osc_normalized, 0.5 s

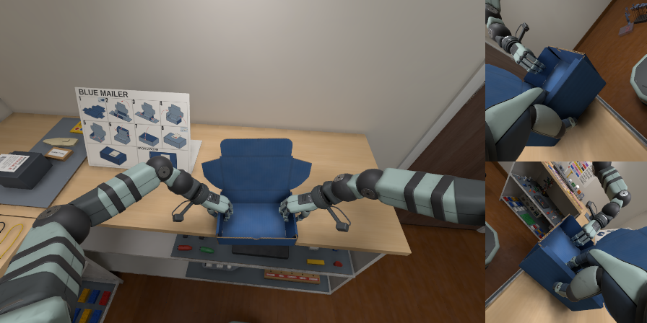R 470 -110 876, -1 6 -100, 3 100 6, 15, tips 13 28 104, 18 54 106, 4 57 105, -11 57 102. L 470 115 835, -1 -5 -100, -4 100 -5, 3, tips 13 -33 103, 18 -49 105, 3 -49 105, -10 -50 101. Base. Head 6 49. Camera 133 8 1510, 66 7 -75, 11 -99 0

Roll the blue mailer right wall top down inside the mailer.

[0.000, 0.000, 0.000, 0.000, 0.000, 0.000, 1.00, 0.023, 0.195, -0.093, -0.005, -0.093, -0.048, 0.000, -0.060, -0.027, 0.000, -0.025, -0.006, 0.000, 0.000, 0.000, 0.000, 0.000, 0.000, 1.00, 0.000, 0.000, 0.000, 0.000, 0.000, 0.000, 0.000, 0.000, 0.000, 0.000, 0.000, 0.000, 0.000, 0.000, 0.000, 0.000, 0.000]
